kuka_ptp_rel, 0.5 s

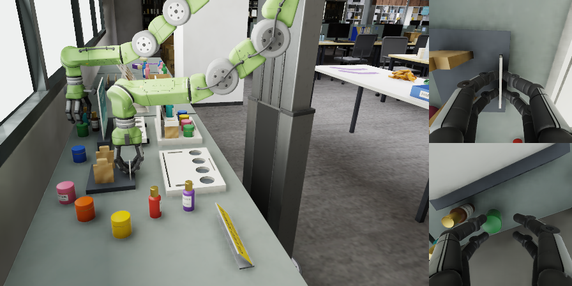R joints 30 51 -17 51 32 -103 -52, 565 -474 88, 0 0 -100, 59 81 0, 45, tips 18 -31 147, 18 30 147, -18 30 147, -18 -30 147. L joints -31 10 28 47 32 -102 47, 480 -39 36, 0 0 -100, -97 26 0, 1, tips 18 8 147, 18 -9 147, -18 -9 147, -18 9 147. Torso joints 843. Base. Camera 708 912 536, -46 -79 -39, -87 49 3

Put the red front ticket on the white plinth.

R: PTP_REL {A1 0.00, A2 -0.04, A3 0.00, A4 0.08, A5 0.03, A6 -0.06, A7 0.02}
R: GRIP(45.6)
L: PTP_REL {A1 -0.01, A2 -1.52, A3 2.44, A4 1.33, A5 1.42, A6 -3.06, A7 1.44}
L: GRIP(0.0)
L: SET_thumb({thumb_x 0.0, thumb_y -1.4, thumb_z -2.3})
L: SET_index({index_x 0.0, index_y 4.5, index_z -3.1})
L: SET_middle({middle_x 0.0, middle_y 4.0, middle_z -3.1})
L: SET_ring({ring_x 0.0, ring_y -4.4, ring_z -3.2})
